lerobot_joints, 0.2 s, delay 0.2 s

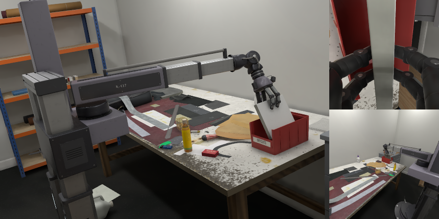R joints 15 145 147 -28 -83 77, 795 -323 181, 0 -48 -88, 0 -88 48, 13, tips 19 -15 146, 18 14 146, -18 14 146, -18 -15 146. Torso joints 789. Camera -327 -1371 667, 45 85 -28, 85 -50 -14
{"j1.pos": 15.4, "j2.pos": 145.1, "j3.pos": 146.6, "j4.pos": -27.8, "j5.pos": -82.6, "j6.pos": 76.6, "grip.pos": 10, "thumb_x.pos": 18.6, "thumb_y.pos": -15.2, "thumb_z.pos": 146.3, "index_x.pos": 18.4, "index_y.pos": 14.0, "index_z.pos": 145.7, "middle_x.pos": -18.4, "middle_y.pos": 13.9, "middle_z.pos": 145.7, "ring_x.pos": -18.4, "ring_y.pos": -15.3, "ring_z.pos": 146.1, "t1.pos": 788.7}

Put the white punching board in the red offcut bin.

{"j1.pos": 22.9, "j2.pos": 163.7, "j3.pos": 165.2, "j4.pos": -11.5, "j5.pos": -84.2, "j6.pos": 67.6, "grip.pos": 0, "thumb_x.pos": 18.4, "thumb_y.pos": 10.6, "thumb_z.pos": 133.8, "index_x.pos": 18.4, "index_y.pos": -25.1, "index_z.pos": 118.3, "middle_x.pos": -18.4, "middle_y.pos": -24.4, "middle_z.pos": 119.2, "ring_x.pos": -18.4, "ring_y.pos": 20.6, "ring_z.pos": 125.1, "t1.pos": 788.9}
